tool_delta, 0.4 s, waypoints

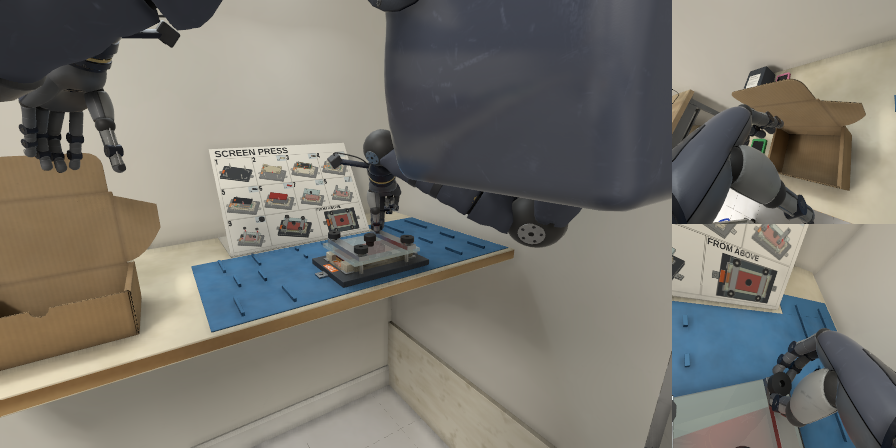R 96 230 797, 0 100 0, 19 0 98, 20, tips 14 29 124, 24 63 125, 5 63 125, -10 43 56, -22 42 51. L -343 34 471, 0 100 0, 90 0 -44, 96, tips 15 12 123, 21 -106 124, 4 -106 125, -13 -107 122, -28 -104 102. Camera 301, -1 27 96, 100 3 0

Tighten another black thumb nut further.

R499500499500499541485t512530488i497485495m500486493r500500500l500500500 L500500500
